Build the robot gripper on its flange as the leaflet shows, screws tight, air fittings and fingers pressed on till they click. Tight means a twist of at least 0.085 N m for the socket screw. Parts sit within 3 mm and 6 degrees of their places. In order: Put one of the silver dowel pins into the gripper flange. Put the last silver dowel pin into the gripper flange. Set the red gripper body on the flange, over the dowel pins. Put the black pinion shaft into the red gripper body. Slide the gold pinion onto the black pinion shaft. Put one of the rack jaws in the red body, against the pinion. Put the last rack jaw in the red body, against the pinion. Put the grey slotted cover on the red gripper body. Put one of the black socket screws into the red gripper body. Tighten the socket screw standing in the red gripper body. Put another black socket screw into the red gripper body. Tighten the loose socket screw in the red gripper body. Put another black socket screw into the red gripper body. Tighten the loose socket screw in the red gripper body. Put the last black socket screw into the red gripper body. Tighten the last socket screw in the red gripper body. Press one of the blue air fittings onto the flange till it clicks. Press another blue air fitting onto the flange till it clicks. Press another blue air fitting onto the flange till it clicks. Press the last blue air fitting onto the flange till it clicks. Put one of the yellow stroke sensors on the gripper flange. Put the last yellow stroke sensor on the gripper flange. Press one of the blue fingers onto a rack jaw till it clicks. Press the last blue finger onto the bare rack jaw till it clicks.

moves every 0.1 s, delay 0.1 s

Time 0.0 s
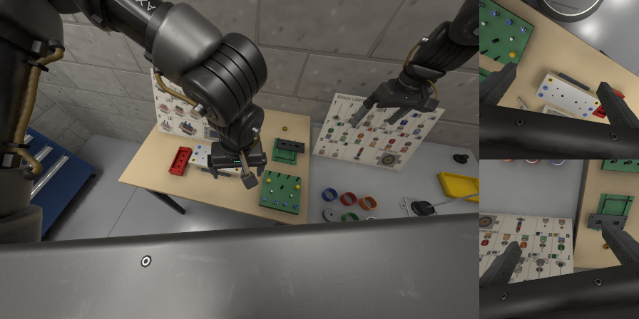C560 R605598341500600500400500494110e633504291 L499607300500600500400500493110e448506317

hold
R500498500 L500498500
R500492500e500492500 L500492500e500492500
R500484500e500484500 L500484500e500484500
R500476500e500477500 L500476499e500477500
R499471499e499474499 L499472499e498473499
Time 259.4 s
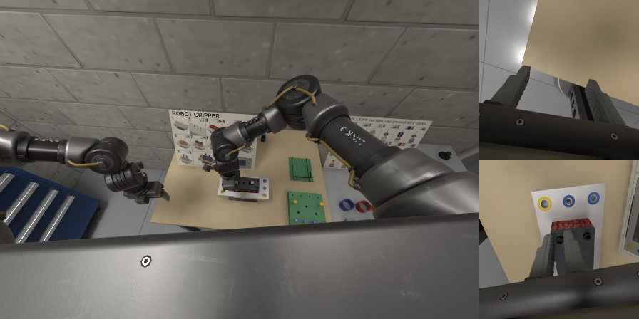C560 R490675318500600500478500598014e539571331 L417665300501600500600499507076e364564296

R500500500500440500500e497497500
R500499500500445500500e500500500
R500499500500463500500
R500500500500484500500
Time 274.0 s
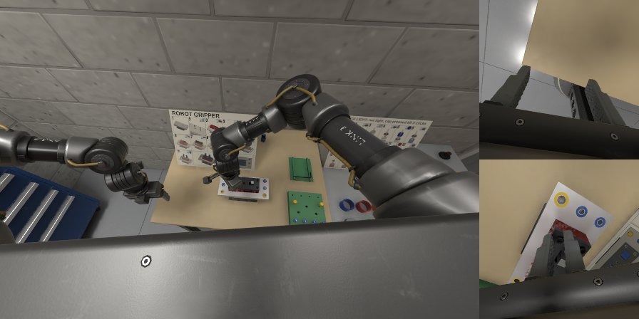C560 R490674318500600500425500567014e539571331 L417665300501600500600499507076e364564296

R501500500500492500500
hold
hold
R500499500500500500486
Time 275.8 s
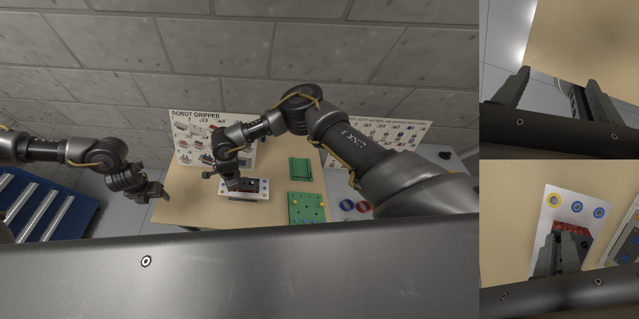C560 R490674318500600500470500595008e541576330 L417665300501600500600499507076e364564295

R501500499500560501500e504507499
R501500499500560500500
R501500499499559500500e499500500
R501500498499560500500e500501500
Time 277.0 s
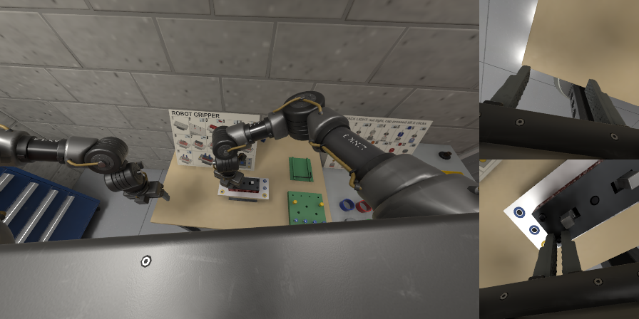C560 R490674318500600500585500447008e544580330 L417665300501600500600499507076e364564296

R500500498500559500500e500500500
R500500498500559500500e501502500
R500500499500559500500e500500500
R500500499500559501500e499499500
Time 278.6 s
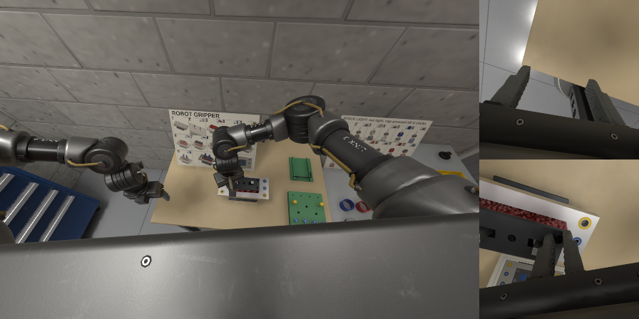C560 R490675318500600500410500457014e544582329 L417665300501600500600499507076e364564296

R500499500500496500500
R500499500500478500500e496489503
R500500500500457500500
R500500500500444500500
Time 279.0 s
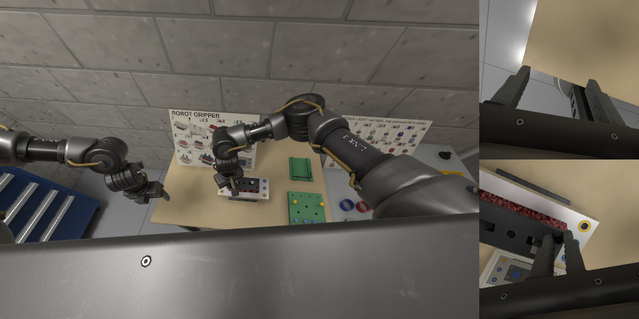C560 R490674318500600500425500434014e543579330 L417665300501600500600499507076e364564296

R500500500500441500500
R500499500500440500500e492482503
R500499500500440500500
R500500500500441500500
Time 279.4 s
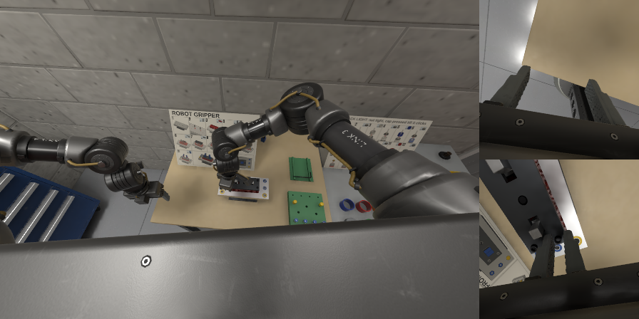C560 R490674318500600500496500400014e540573331 L417665300501600500600499507076e364564296

R500500500500441500500e496492501
R500500501500441500500e496496500
R501500500500441499500e500499500
R501500500500441500500
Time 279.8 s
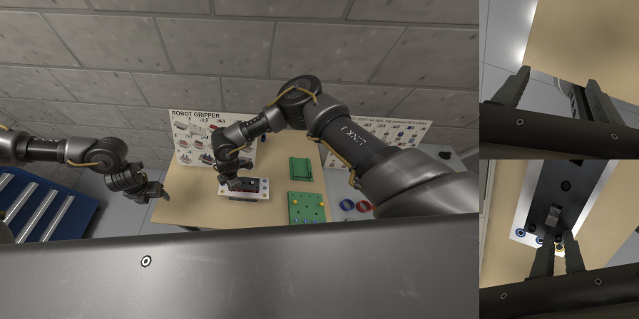C560 R490674318500600500569500427014e539571331 L417665300501600500600499507076e364564296

R500500499500440500500e499499500
R500499500500440500500e500501500
R500499500500441500500e501502500
R500500501500441500500e502502500
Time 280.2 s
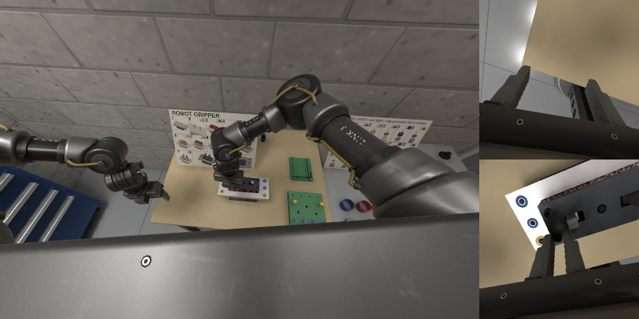C560 R490674318500600500600500499014e539570331 L417665300501600500600499507076e364564296

R500500500500441500500e501500500
R500500500500441500500e501501500
R500500499500441500500
R500500499500441500500e500499500
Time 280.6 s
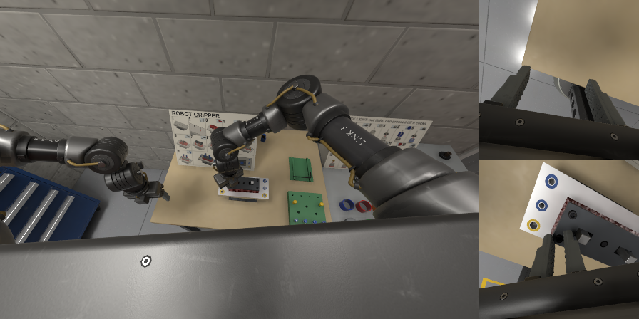C560 R490674318500600500570500572014e538570331 L417665300501600500600499507076e364564296

R500499500500441500500e502501500
R500500500500441500500e501501500
R500500500500441500500e501502500
R500500500500441500500e500501500
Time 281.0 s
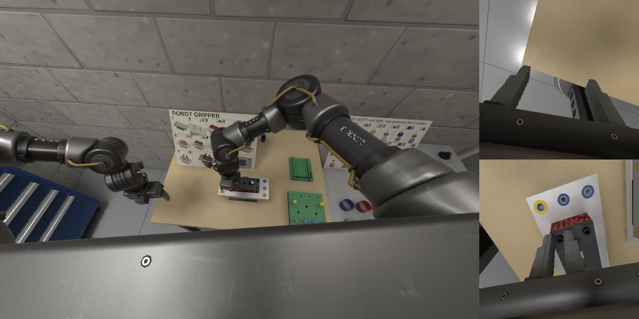C560 R490674318500600500506500600014e538570331 L417665300501600500600499507076e364564296

R501500500500441500500e501502500
R501500500500441500500
R500500500500444500500e501500500
R500500500500463500500
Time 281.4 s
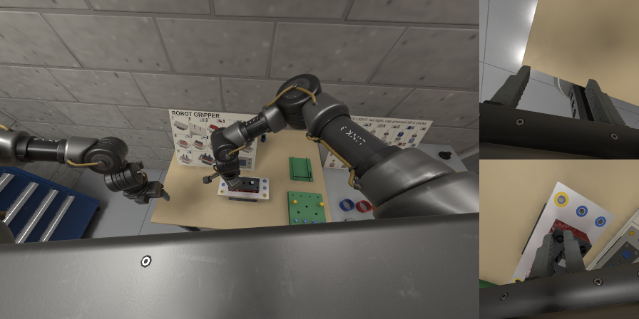C560 R490674318500600501426500568014e538570331 L417665300501600500600499507076e364564296

R500500499499484500500
hold
R500500500500500500500
hold
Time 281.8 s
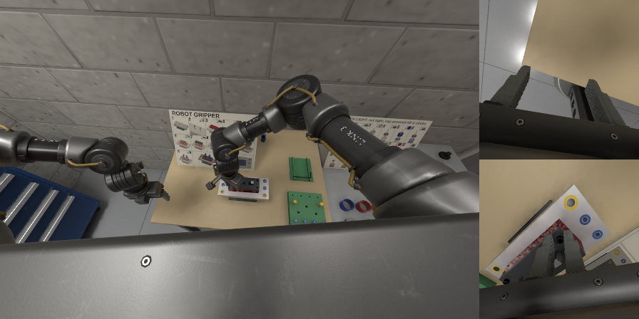C560 R490675318500600500418500557014e538570331 L417665300501600500600499507076e364564296

hold
R500500500500500500486
hold
hold
hold
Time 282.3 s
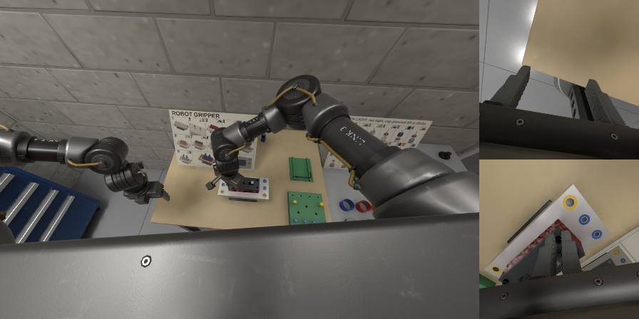C560 R490675318500600500418500557008e538570331 L417665300501600500600499507076e364564296

R501500499500512500500
R501500499500533500500
R501500499500550500500
R501499499500557500500
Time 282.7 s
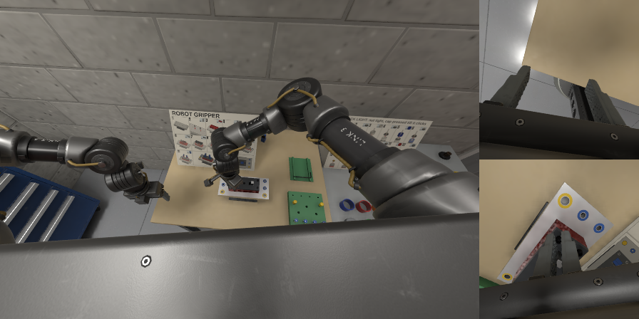C560 R490675318500600500436500576008e539572331 L417665300501600500600499507076e365564295

R501499499500559500500
R501499499500558500500
R501499499500558500500
R501499499500559500500e504506499
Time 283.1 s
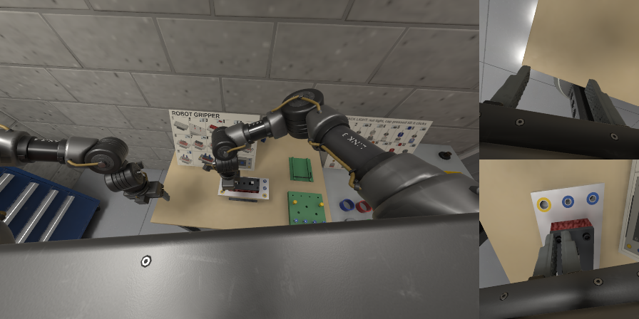C560 R490675318500600500518500598008e543580330 L417665300501600500600499507076e364564295

R501499499500559500500e502503500
R501499498500558500500e500498501
R501499498500558500500e501501500
R501499498500558500500e498498500
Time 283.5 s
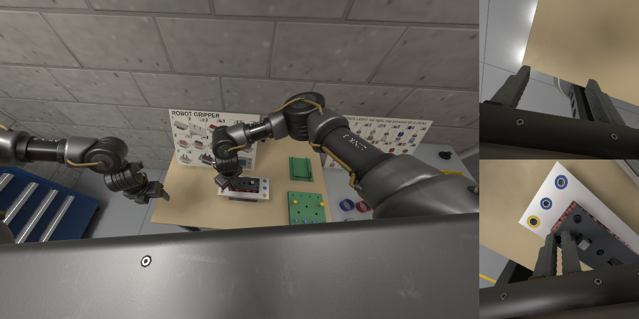C560 R490674318500600500583500556008e544580330 L417665300501600500600499507076e364564295

R501499498500558500500e500500500
R500499498500557500500e499499500
R500499498500558500500e501501500
R500499498499558500500e499499500
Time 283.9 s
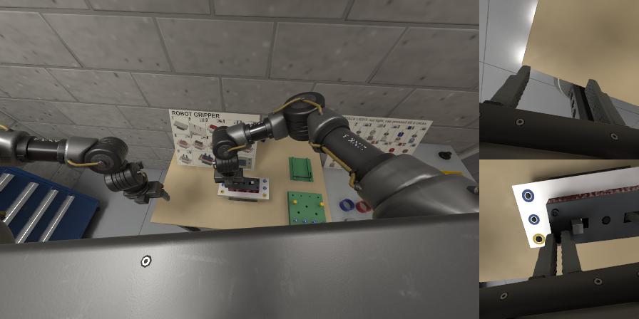C560 R490675318500600501600500491008e544580330 L417665300501600500600499507076e364564295

R500499498499558500500e501501500
R500499498500558500500e501497501
R500499498500558500500e501501500
R500499498500558500500e499498500
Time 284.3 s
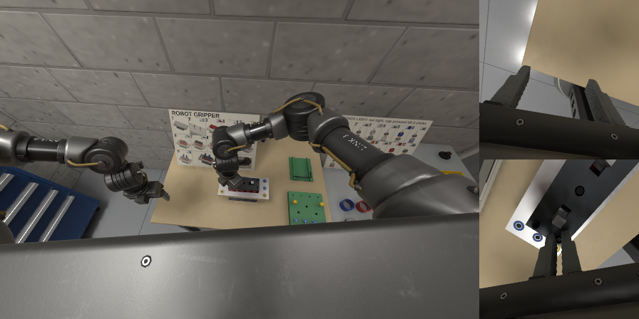C560 R490674318500600500556500417008e544580330 L417665300501600500600499507076e364564295

R500499498500546500500
R500499498500525500500
hold
hold
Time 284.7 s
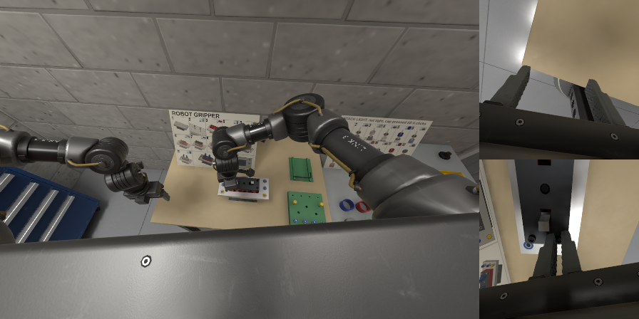C560 R490675318501600500517500402008e544581329 L417665300501600500600499507076e364564295

hold
R499499499500523501500e498494502
R499499499500545501500
R500499499500558500500e499497501
